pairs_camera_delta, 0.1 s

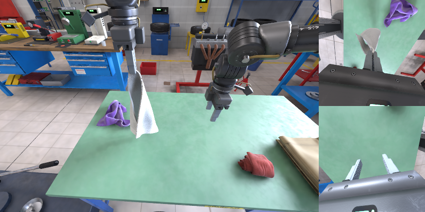R 222 29 523, -1 74 68, -4 68 -74, 60. L -85 -118 387, 1 75 67, 3 -67 74, 2. Base. Head 0 42. Camera 1381, 0 -74 -67

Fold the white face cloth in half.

R: position x=-6 y=+0 z=+2 rotation rx=+3.5 ry=-4.7 rz=-1.5 | L: position x=+2 y=-2 z=+4 rotation rx=+0.0 ry=-4.1 rz=-3.0 grip=-2 | base forward=+0 left=+0 turn_left=+0.0
